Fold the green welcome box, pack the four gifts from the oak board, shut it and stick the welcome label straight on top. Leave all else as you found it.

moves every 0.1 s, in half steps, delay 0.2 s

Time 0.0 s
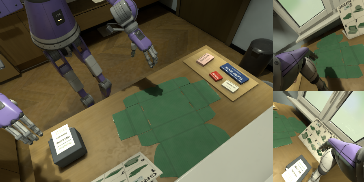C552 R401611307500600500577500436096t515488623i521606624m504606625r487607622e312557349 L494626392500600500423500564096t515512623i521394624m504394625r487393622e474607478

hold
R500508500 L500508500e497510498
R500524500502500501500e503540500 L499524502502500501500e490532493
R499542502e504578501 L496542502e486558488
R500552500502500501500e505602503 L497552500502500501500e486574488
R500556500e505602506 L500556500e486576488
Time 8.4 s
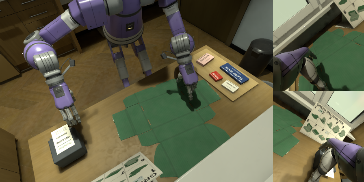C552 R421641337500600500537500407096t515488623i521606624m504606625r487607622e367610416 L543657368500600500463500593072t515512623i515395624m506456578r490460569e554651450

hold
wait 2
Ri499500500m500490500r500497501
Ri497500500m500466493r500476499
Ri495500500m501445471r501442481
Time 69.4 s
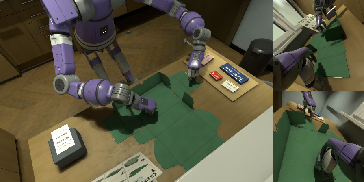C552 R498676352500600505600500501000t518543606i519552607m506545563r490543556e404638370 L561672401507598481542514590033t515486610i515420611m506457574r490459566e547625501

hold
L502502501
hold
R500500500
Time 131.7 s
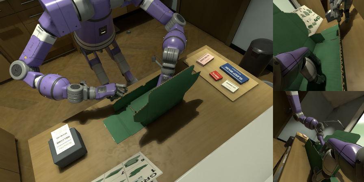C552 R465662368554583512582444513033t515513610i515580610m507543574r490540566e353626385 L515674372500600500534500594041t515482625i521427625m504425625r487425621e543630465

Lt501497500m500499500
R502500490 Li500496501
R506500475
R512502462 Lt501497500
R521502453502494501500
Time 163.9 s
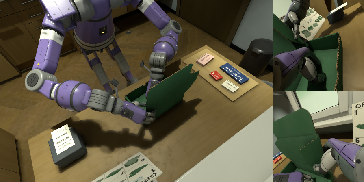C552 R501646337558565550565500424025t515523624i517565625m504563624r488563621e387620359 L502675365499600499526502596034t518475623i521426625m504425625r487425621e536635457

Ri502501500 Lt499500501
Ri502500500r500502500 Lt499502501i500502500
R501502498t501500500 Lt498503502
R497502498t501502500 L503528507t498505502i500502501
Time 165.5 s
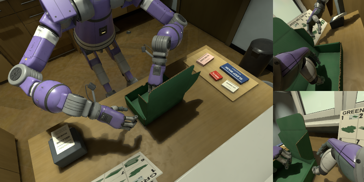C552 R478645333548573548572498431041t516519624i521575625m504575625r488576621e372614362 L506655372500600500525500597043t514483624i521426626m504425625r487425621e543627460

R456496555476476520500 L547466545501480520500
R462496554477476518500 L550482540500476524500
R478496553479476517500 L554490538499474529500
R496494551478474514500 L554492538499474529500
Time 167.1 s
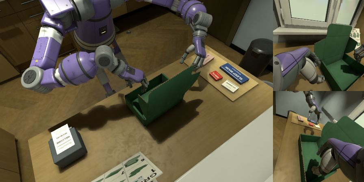C552 R490647369500600501600500492041t516519624i521575625m504575625r488576621e394615356 L550643391438573471457500590041t515481624i521425626m504425625r487425621e550620498

R570552508 L559516417492488511500
R551550504 L546510417497494505500
R528548498 L529504435
R515546496 L514502452
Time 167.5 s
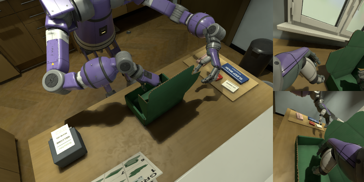C552 R504657370499600501600501492041t516519624i521575625m504575625r488576621e406620358 L562646376433564462450500587041t515481624i521425626m504425625r487425621e549625484

R508544499 L507500476
R506544499498500499500e501512506
R506544499
R507538497
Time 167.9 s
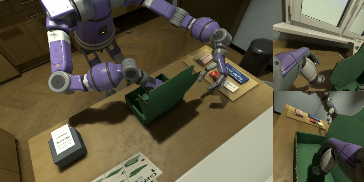C552 R507666370499600501600501492041t516519624i521575625m504575625r488576621e410624360 L565646367433564462450499587041t515481624i521425626m504425625r487425621e548624471

R506528499
R503520500 L498500499
R501518498
R500520500
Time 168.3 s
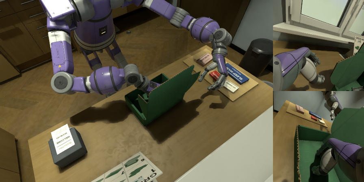C552 R509673370499600500600501492041t516519624i521575625m504575625r488576621e410626362 L565646367434565462450500587041t515481624i521425626m504425625r487425621e548624471

R498522499
R497528500t499500500
R497530500m500502500
R496530499t499501501
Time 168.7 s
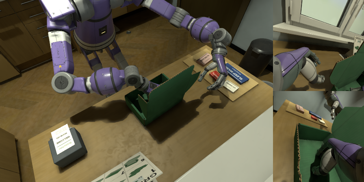C552 R509675369501600500600499492041t515518624i521574625m504574625r488576621e410627362 L565646368434565462450500587041t515481624i521425626m504425625r487425621e548624471

Ri501502501
Rt499502501m500502501
Ri501503501
Rt499502501
L504502498
Rt498503500i501504500 L505502496
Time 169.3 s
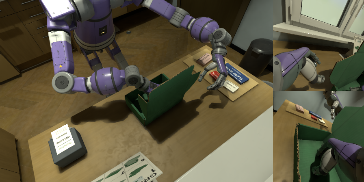C552 R509675369500600500600500492042t516517624i521573625m504575625r488576621e411627362 L565646368434565462450500587041t515481624i521425626m504425625r487425621e548624471

hold
hold
Ri500504501
Rm500500501
Rt498503500 L490502486
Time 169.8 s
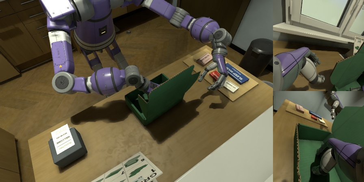C552 R509675369500600500600500492042t516518625i522575625m504576625r488576621e411627362 L565646367434565462450500587041t515481624i521425626m504425625r487425621e548624471

L468504465
L453504469500502500500
Rt498504500i499504500 L456500501
Rm501500500 L466500527e504506549
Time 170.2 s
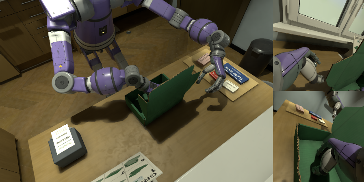C552 R509675369500600500600500492042t515518625i521575626m504575625r488576621e411627362 L560646363434565462450500587041t515481624i521425626m504425625r487425621e547625469

L471500534e505502552
L470500533
Rt498504500i500502501 L464500531t501503500
L461502524
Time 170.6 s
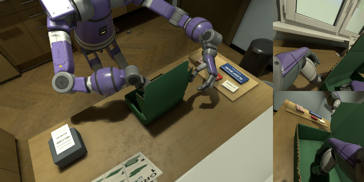C552 R509675369500600500600500492043t515518625i521576625m504575625r488576621e411627362 L552646369434565462450500587037t514478624i521425626m504425625r487425621e548626478

Rt498505500 L460502511t502506501
L463500494t502508501
Ri501502500m499500500 L471500479t502508501
Rt498505499 L476500471t503508501
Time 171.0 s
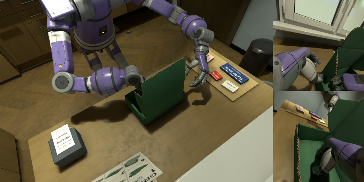C552 R509675370500600500600500492043t515518625i520576626m505575625r488576621e411627362 L545645373434565462450500587037t514477624i521425626m504425625r487425621e547627484

L478500472
Rt498505499 L477502474
Ri501501501 L477502477
Rt499504500 L482502480t503500500
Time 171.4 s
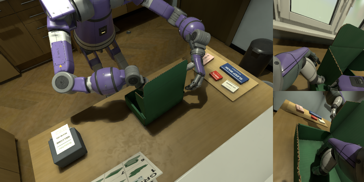C552 R509675370500600500600500492043t515517624i521576625m504575625r488576621e411627362 L539645368434565463451500587045t514485625i521425626m504425625r487425621e546628480

Rt500508499i500497500m500498500
Rt500513498i500494499m500497499 Lt503498500
Rt501514498i500493499
Rt501513498 L500502497t502497500
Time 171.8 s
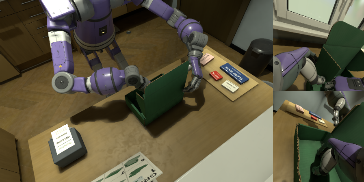C552 R509675369501600500600499492042t515517624i521576625m504574625r488576621e410627362 L537645366434565463451500587045t515485625i521425626m504425625r487425621e546629478

Ri500494499
Rt500510499 Lt502497500
Rt500507500i500495500m500501501
Rt500505500i500497500 L501504496t500499500i500506500m500505500r500504501
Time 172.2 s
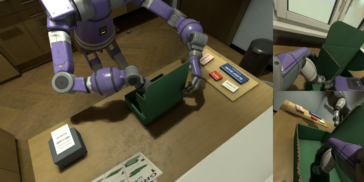C552 R509675369501600500600499492038t515520623i521575625m504572624r488576621e411627362 L537645366434565463451500587043t516483625i521425626m504425625r487425621e546629478

Rt500503500 L499506492t499500500
Rt500502500i500498500m500501500 L496506488i500506500m500505500r500505500
L495504487i500506500m500505500r500506500
Rt500501500i500499500m500502500 L496502488i500506500m500505500r500506500
